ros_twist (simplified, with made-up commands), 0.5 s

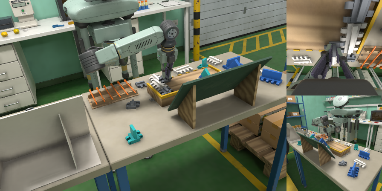R 540 155 934, -25 1 -97, 2 -100 -1, 11. Base. Camera 1514 -328 1462, -81 29 -51, 39 91 -10

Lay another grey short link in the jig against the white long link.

twist: {linear: {x: 0.004, y: 0.000, z: -0.011}, angular: {x: 0.00, y: 0.00, z: 0.01}}
gripper: {position: 0.000}
cmd_vel: {linear: {x: 0.000, y: 0.000}, angular: {z: 0.000}}
